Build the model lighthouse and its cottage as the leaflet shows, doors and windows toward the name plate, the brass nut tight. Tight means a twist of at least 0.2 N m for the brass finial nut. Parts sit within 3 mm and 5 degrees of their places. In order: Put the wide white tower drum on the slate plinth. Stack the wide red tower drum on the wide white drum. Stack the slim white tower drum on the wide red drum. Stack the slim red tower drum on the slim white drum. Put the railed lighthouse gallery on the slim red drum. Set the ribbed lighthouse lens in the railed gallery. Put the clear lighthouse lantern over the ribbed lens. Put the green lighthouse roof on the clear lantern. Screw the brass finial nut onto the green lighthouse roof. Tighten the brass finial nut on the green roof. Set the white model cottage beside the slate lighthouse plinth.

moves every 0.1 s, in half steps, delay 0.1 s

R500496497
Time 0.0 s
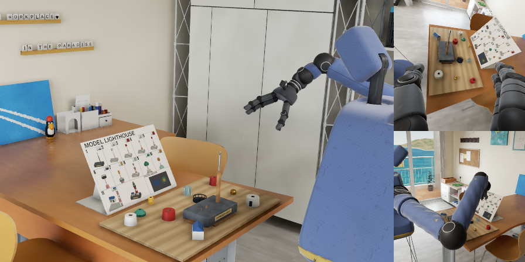C515 R576610746432563462438479576152t500408677i515590678m485590678e736597760

hold
R501490496e507494497
R501480496e507482497
R501470496e507474497
R498464496e504466498
R500458497e505462496
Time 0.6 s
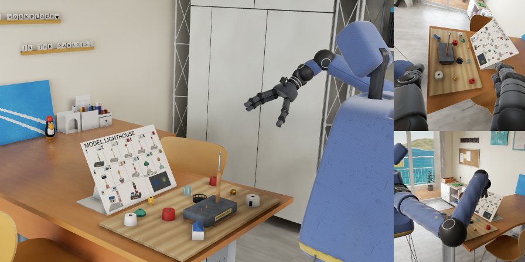C515 R576606746432563462438479576152t500408677i515590678m485590678e736594760

R500450497e502460497
R501450496e503462500
R500450497e502458497
R500450497e505454496
R501450496e505454496
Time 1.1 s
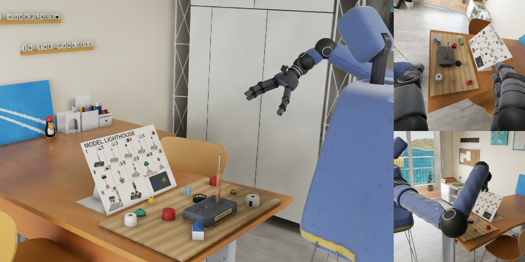C515 R576593746432563462438479576152t500408677i515590678m485590678e735583760

R501452496e507454497
R500454497e507454497
R500450497e505454496
R500448497e505454496
R501456496e507460497
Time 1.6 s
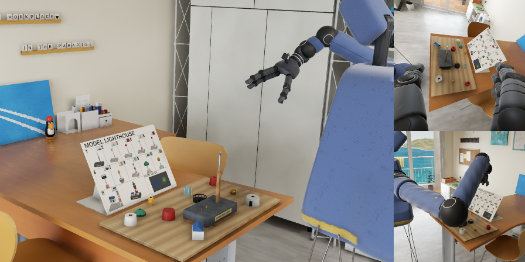C515 R576581746432563462438479576152t500408677i515590678m485590678e735571760

R501458496e508460496
R500454497e507456497
R500458497e505460496
R501456496e505462496
R501454496e507456497
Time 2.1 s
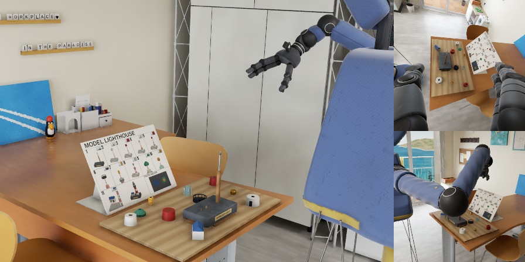C515 R576570746432563462438479576152t500408677i515590678m485590678e735559760

R501450496e507454497
R499452494e507454497
R498456496e505456496
R500454497e507458497
R500458497e505462496
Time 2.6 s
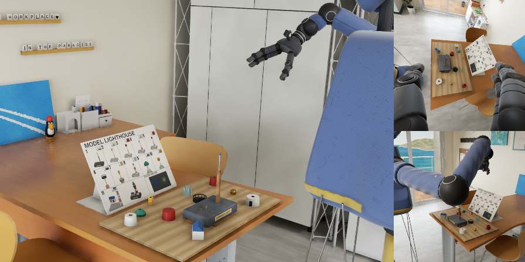C515 R576558746432563462438479576152t500408677i515590678m485590678e735547760

R501458496e507462497
R501456496e508458496
R501454496e507460497
R501456496e505462496
R500456497e507456497
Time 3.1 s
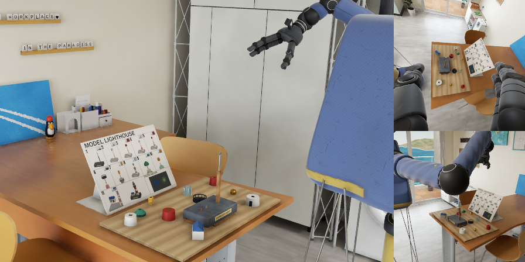C515 R576547746432563462438479576152t500408677i515590678m485590678e735537760

R500452497e508452496
R499454494e507456497
R499460494e508460496
R501470496e511464495
R501478496e511474495
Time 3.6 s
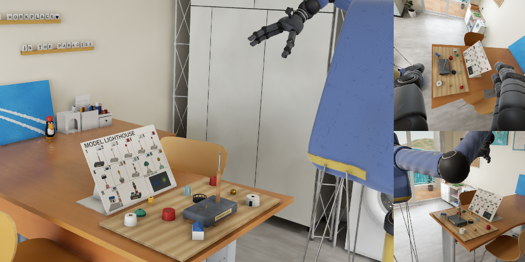C515 R576536746432563462438479576152t500408677i515590678m485590678e735525760

R501486496
hold
hold
hold
hold
B496507500
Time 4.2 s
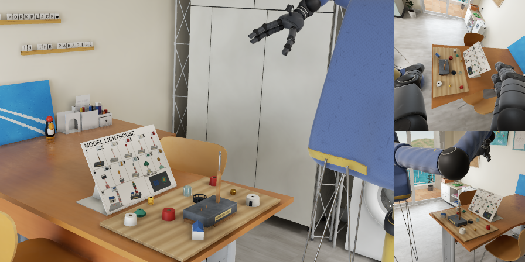C515 R576534746432563462438479576152t500408677i515590678m485590678e736521760

B490519500
B483531500
B478541501
B475548501
B474549500
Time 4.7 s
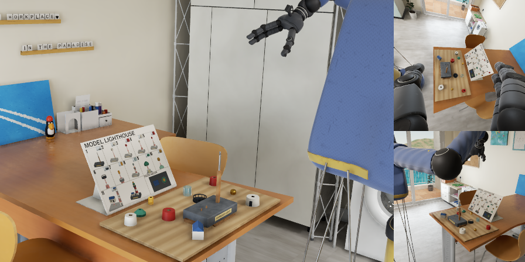C515 R573534733432563461438479575152t500408677i515590678m485590678e732521747

B476544500
B481536501
B487524500
hold
hold
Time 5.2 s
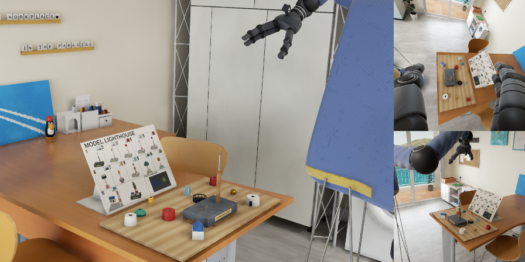C515 R566534709432563462438479575152t500408677i515590678m485590678e726521724

hold
hold
hold
hold
hold
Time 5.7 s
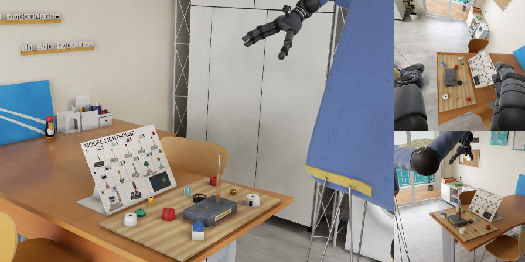C515 R566534710432563461438479576152t500408677i515590678m485590678e726521723

hold
R501502498
R502518497
R502540497t500504500i500496500m500496500
R504570498t500512500i500488500m500488500
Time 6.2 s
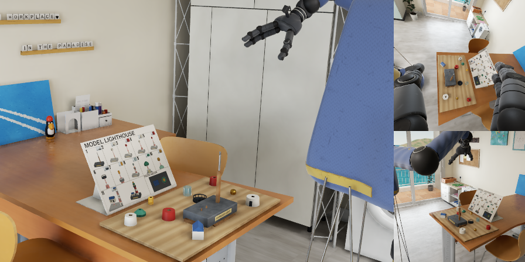C515 R566536709432563461438479575152t500408677i515590678m485590678e727522723

R504594498
R507606497t500510499i500490499m500490499
R508608499504500501500t500507499i500490499m500490499
R508606499515498506500t500506500i500489500m500489500
R508606496529498508500t500506500i500488500m500488500
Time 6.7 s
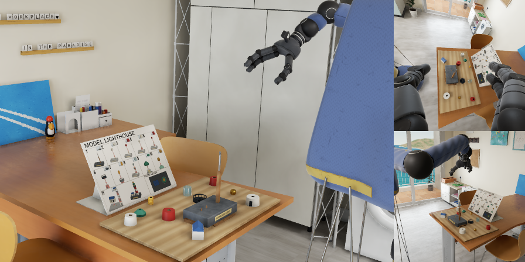C515 R568561710433563462437479575128t500423677i515574678m485574678e733525719

R507598493542496510500t500507500i500487500m500487500
R506590492552492510500t500508500i500488500m500488500
R506586492559490507500t500508500i500488500m500488500
R505586493560488501500t500508500i500489500m500489500
R505588493559488495500t500509500i500495500m500495500
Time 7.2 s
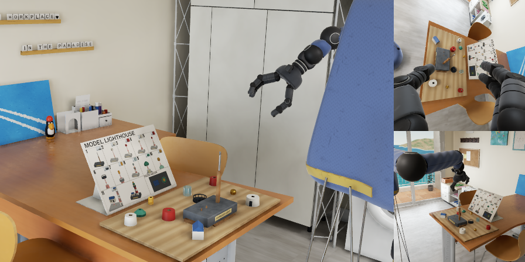C515 R569588710429568482436448556099t500434677i515556678m485556678e739526715

R503590495559486493500t500509500i500495500m500495500
R502590494557484489500t500510500e475526514
R503592492556484483500t500498500i500499500m500499500
R502592494555482477500t500504500i500494500m500494500
R502596494553480473500i500499500m500499500
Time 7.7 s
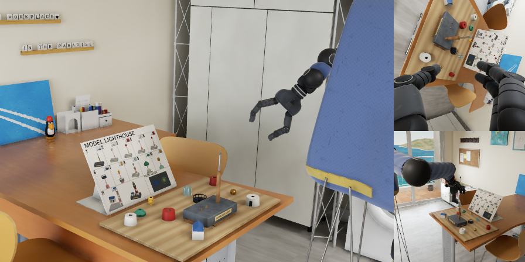C515 R570613710435575510426434514080t500446677i515548678m485548678e733534719

R499600494549478468500
R500602497545476463500t500501500i500501500m500501500
R500604497540474460500t500503500i500502500m500502500e403570527
R498604496537474458500i500501500m500501500e393570527
R496604499534472455500e383570523
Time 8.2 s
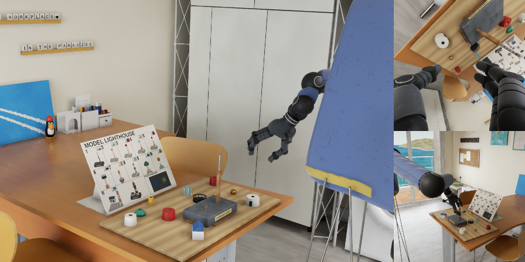C515 R570642710453583531412461472075t500449677i515547678m485547678e713552726

R494604501528472456500e388568517
R496598502517480465500e415556506
R498586503510486475500
R499558502506492487500
R497534500503498495500
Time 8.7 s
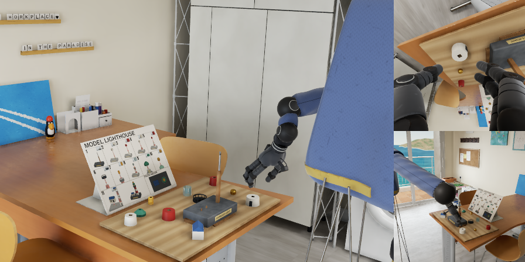C515 R570669712473587540414497448074t500451677i515547678m485547678e690568729

R498514499
hold
hold
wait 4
R499494494
R499492494
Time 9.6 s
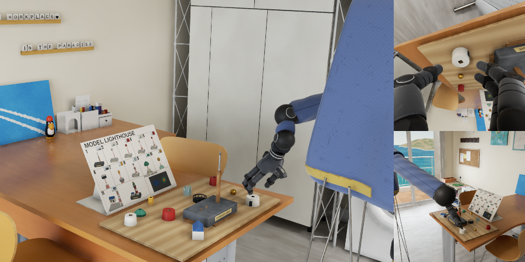C515 R570674712474587541415500447074t500451677i515547678m485547678e688570728

hold
hold
R495508504t500502500i500498500m500498500
R489522512t500503500
R487538515500498500500t500511498i500492499m500492499
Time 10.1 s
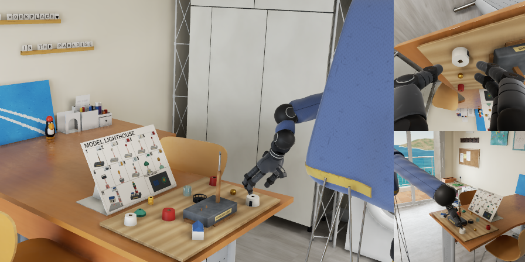C515 R569674712474587541415500447073t500451677i515547678m485547678e688571728

R487546515500498500500t500502500i500499500m500499500
R490544510t500509499i500492500m500492500
R495536504t500498501i500500501m500500501e503506495
R497524500
R500514500
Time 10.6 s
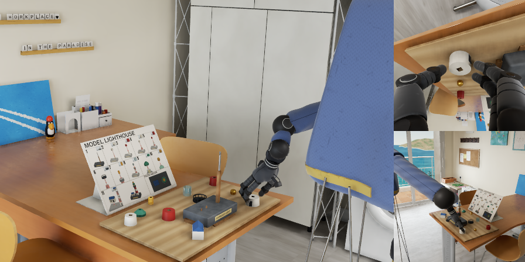C515 R566686716475588541415500447058t500460676i515540678m485540678e687575727

R501506498
hold
R501498496
hold
hold
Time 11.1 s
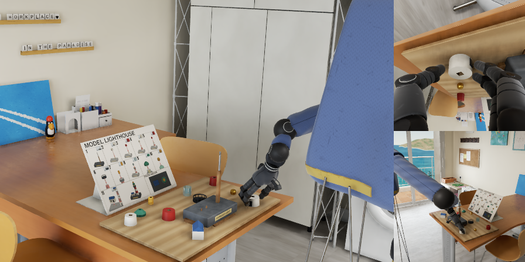C515 R566688716474588541415500447063t500456677i515542678m485542678e688575727

hold
Rt500505500i500495500m500495500
hold
Rt500505500i500494500m500494500
Rt500505500i500494500m500494500
Rt500505500i500494500m500494500
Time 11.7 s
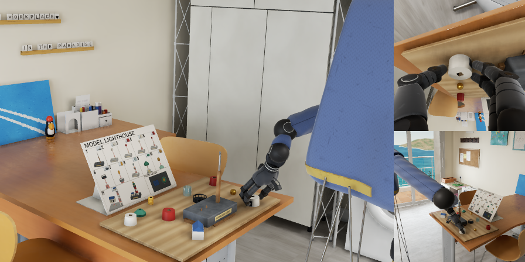C515 R566689716474588541415500447053t500461677i515537679m485537679e688575726

Rt500505500i500494500m500494500
Rt500503499i500497499m500497499
Rt500509498i500493498m500493498
Rt500515496i500489497m500489497
Rt500517495i500488497m500488497
R498486496t500517495i500487497m500487497
R495470497
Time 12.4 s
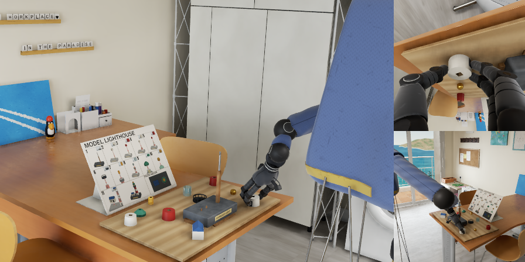C515 R566688716474588541415500447046t500465676i515534678m485533678e688575726

R490446493500490500500
R482422490500472500500
R479408488500456500500
R478408487500448500500
R473410486500444500500e544438511
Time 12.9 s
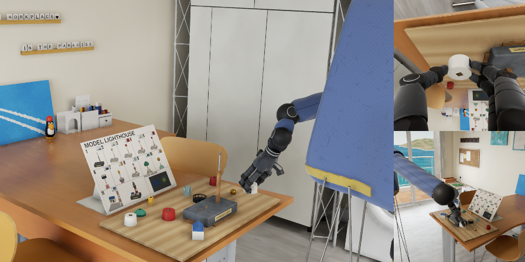C515 R563671714465587534430500429046t500465676i515534678m485533678e692567729

R470412487500440500500e536440508
R469414485497440500500e530446506
R467414484497440500500
R465416483499440502500
R461416482499440502500
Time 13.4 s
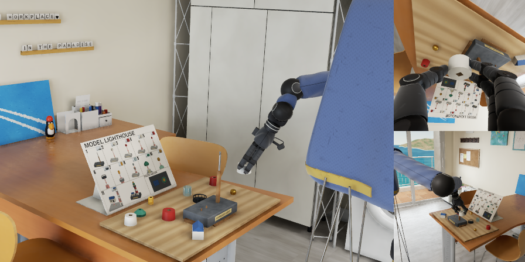C515 R555649710453588511477500403046t500465676i515534678m485533678e699553731

R458418480500442500500
R453420479498442499500
R445422474497450500500e450474519
R438424466497468500500e437478520
R434438461500484500500e427488517
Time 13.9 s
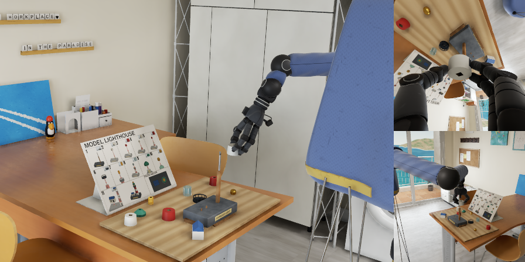C515 R543628704453587488525500403046t500465676i515534678m485533678e691546735

R434462461
R445486467
R464502478
R482506487
hold
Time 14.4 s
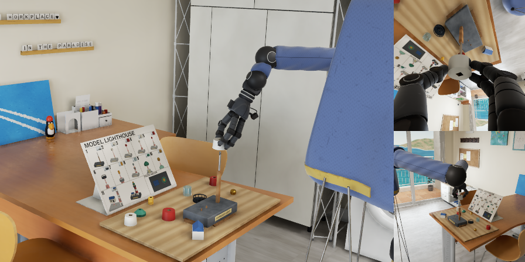C515 R529623697454588486529500404046t500465676i515534678m485533678e674545738

hold
hold
hold
hold
hold
R505506496
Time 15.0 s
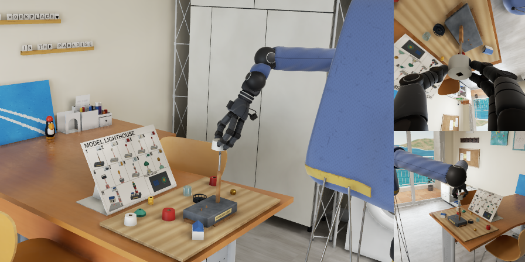C515 R529623697454587486529500404046t500465676i515534678m485533678e673546738

R510516497500500497500
R507522497
R502530497
R501552496
R501572496
